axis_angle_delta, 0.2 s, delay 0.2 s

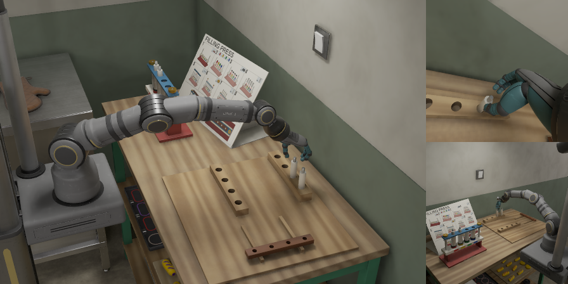R 721 -107 122, 13 23 -97, 87 -50 0, 35, tips 13 15 105, 17 63 105, 4 63 105. Base. Camera -33 -1346 1085, 30 79 -54, 93 -36 0

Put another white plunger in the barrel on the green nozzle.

position: 0.0 -0.1 -0.4; rotation: -0.61 -0.56 -0.56 0.3; gripper: 3.5; thumb: 0.0 -0.1 0.0; index: 0.0 0.0 0.0; middle: 0.0 0.1 0.0
base: 0.0 0.0 0.0
